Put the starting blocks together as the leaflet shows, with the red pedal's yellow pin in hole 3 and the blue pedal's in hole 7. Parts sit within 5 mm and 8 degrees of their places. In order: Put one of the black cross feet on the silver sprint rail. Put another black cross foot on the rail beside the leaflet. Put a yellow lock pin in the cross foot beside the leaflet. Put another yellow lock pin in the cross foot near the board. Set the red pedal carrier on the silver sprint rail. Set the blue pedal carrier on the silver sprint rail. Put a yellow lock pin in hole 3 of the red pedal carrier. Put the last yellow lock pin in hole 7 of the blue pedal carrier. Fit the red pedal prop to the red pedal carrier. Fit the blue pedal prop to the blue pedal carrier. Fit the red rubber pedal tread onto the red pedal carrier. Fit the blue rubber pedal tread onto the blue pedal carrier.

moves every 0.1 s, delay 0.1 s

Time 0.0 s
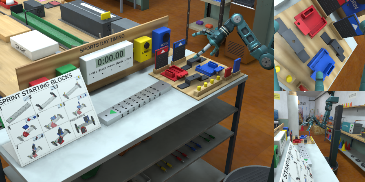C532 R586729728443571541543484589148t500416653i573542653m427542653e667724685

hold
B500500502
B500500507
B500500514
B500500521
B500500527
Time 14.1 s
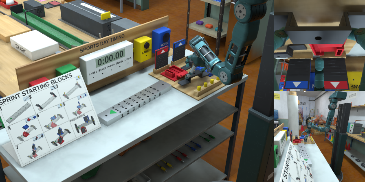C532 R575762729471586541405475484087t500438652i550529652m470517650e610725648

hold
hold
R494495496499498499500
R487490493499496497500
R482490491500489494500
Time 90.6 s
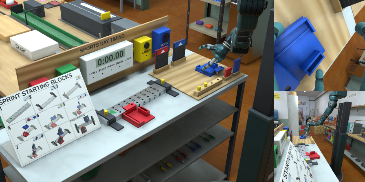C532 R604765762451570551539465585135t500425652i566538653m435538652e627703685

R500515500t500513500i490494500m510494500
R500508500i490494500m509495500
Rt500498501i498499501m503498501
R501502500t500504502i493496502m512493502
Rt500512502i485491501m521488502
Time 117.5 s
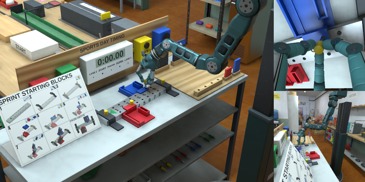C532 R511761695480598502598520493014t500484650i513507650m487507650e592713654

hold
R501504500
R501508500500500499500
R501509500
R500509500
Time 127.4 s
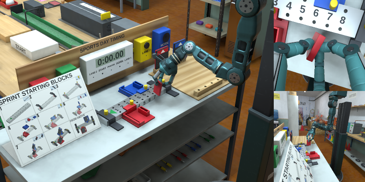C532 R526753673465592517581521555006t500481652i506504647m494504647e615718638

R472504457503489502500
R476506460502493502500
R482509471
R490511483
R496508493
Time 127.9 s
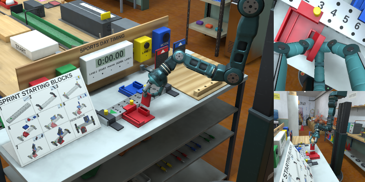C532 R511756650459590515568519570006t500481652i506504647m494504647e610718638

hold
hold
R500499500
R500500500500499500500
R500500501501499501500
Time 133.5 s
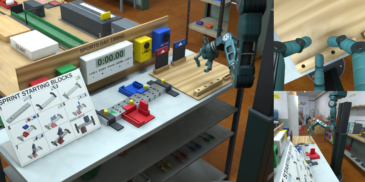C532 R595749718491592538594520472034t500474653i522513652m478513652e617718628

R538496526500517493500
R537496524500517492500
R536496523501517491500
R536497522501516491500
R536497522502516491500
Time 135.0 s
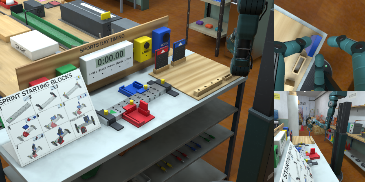C532 R645750747537587534568500427035t500474653i522513652m478513652e621717652

hold
R500506500
R500511500
R500515500
R500515500t500503500i498499500m502499500
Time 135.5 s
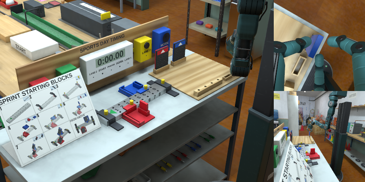C532 R644754747537587534568500427035t500474653i522513652m478513652e621717651

R500514499500501499500t500503499i497498499m503498499
R500512499t500511496i486492494m514492494
R500507500t500502500i498499500m502499500
Rt500506498i493496497m507496497
Rt500506498i494496497m507496497
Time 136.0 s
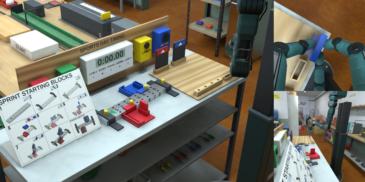C532 R645759747538586533567499426019t500481651i515509650m485509650e620717650

Rt500510496i489494494m512493494
Rt500518491i481489488m518489488
R500498500t500524486i476486483m523486483
R500492500t500525485i479487484m521488484
R500485500t500528484i481488486
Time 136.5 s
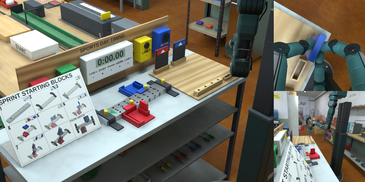C532 R645758747538586533567499426007t500481651i507504647m493504647e620717651

R500481500t500527485i479488484m521488483
R500480500i479488483
R500487500
hold
hold
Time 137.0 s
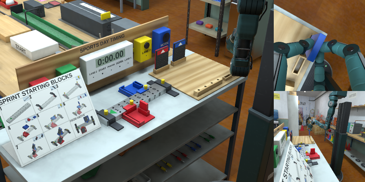C532 R645750747538586533567499426006t500481651i506504647m494504647e621717652

hold
R492496501
R484493503500499501500
R474493505500497502500
R465495506500495503500
R459496507500491506500
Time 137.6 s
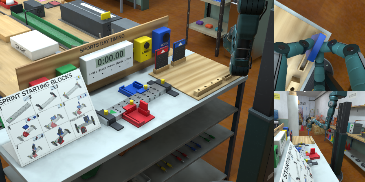C532 R636748748535587534570501428006t500481651i506504647m494504647e619717653

R458497507499487509500
R460497505500485510500
R463497503501484509500
R463498500502484508500
R462498499503484507500
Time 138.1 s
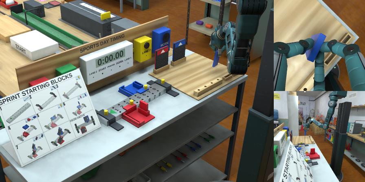C532 R613746751512591541585512448006t500481651i506504647m494504647e618716655

R461499497503483506500
R459499496503483505500
R456499495503483503500
R454499494503482501500
R453498492502482500500
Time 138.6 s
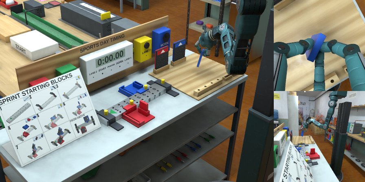C532 R589746749490588546595522479006t500481651i506504647m494504647e615716655

R452498491502482499500t500527484m519488484
R453499490502483498500
R452499488501483497500
R453500487501482497500
R453500486502482498500
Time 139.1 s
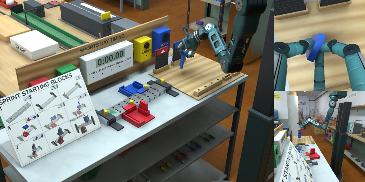C532 R562745743479587544598518512006t500481651i506504647m494504647e609715660

R454500484501482498500
R455499483500482498500
R455499482500482499500
R456500481500482501500
R458501480501482502500
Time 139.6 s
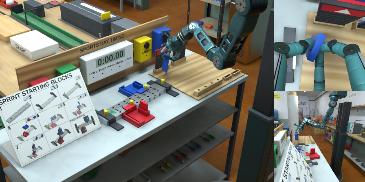C532 R537746734468588536588514545006t500481651i506504647m494504647e601712665

R460501479502483503500
R460500476503484504500
R460501473503485505500i480487482m519488484
R462504472502489505500i480487482m519488484
R467507474502494503500i480487482m519488484
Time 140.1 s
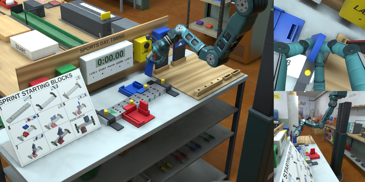C532 R516746722454584529571516568006t500481651i506504647m494504647e595710666

R476509480501497502500i480487482m519488484
R486510488i480487482m519488484
R495507496i480487482m519488484
Ri480487482m519488484
Ri480487482m519488484
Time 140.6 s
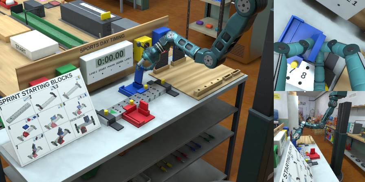C532 R504751713450582527567516573006t500481651i506504647m494504647e591710663

Ri480487482m519488484
R500500500i480487482m519488484
R499501500i480487482m519488484
R499502501500499501500i480487482m519487484
R500503501i480486482m519487484
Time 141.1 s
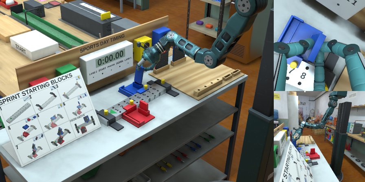C532 R504751713450582527567517573006t500481651i506504647m494504647e591710663

R501505501i480486482m519487485
R502504500i480486482m518487484
R503502499i480486482m518487484
R500502498500500497500i480486482m518487484
R495502498502501493500i480486482m518487484
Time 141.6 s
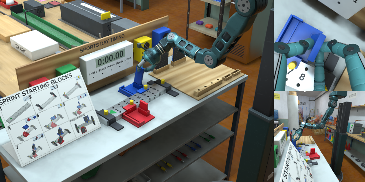C532 R505753713449582527566517573006t500481651i506504647m494504647e591710663

R491502498504501491500i480486482m518487484
R490503497504500491500i480486482m518487484
R494507497503500494500i480486482m518487484
R498510498502500497500i481486482m518487484
R500511499i481486482m518487485
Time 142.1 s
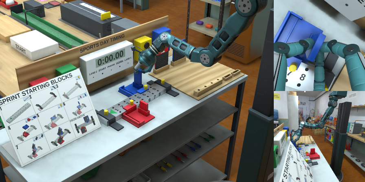C532 R502755712461586532568504573006t500481651i506504647m494504647e586708663

R500509500i481486482m518487485
R500506500500500500500i481486482m518487484
Ri481486482m518487484
Ri481486482m518487485
Ri481486482m518487485
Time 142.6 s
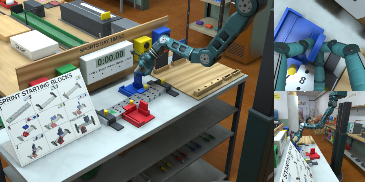C532 R502759712462586533568503573006t500481652i506504647m494504647e586708663

R500501500t500521489i485489487m514490489
Rt500508497i495496496m505496497
Rt500499500i501500500m499500500
Rt500499500i501501500m499501500
Rt500499500i501501500m498501500
Rt500498500i502501500m498501500
Rt500495500i508505502m492505502
Rt500489500i517510504m483510504
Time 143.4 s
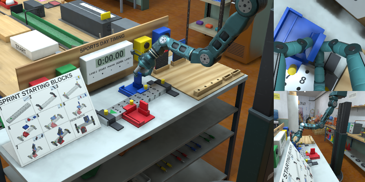C532 R502760712462586532568503573015t500476652i510506648m490506648e586708663

Rt500492500
Rt500497500i510506503m490506503
R500498500i505503502m495503502
R501491500
R505483501t500497500i504502500m496502500
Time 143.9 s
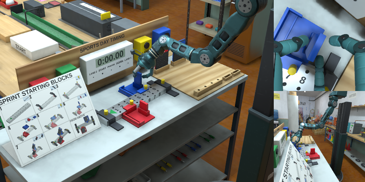C532 R502758712462586532568503573044t500469652i526515652m474515652e586708663

R516478504500502501500t500491500i508505500m492505500
R529478507500505503500t500486500i512507500m488507500
R541485512499509505500t500484500i515509500m485509500
R547490517497514507500t500483500i516509500m484509500
R546492525497516507500t500483500i516509500m484509500
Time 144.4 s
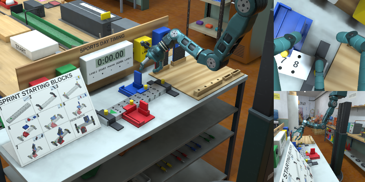C532 R519748717460584536577510563082t500450652i543525652m458525653e598713659

R542493533498516507500t500483500i516509500m484509500
R534494538500516508500t500483500i516509500m484509500
R527494541501515510500t500487500i512507500m488507500
R520494540503513512500
R514496538504511514500
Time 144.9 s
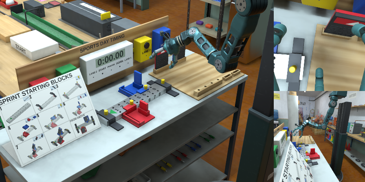C532 R536744738457577547588525540130t500426653i563537653m437537653e606714659

R510499536504508513500t500499500
R507502534504505510500
R504508524503503506500
R502512514
R501509505
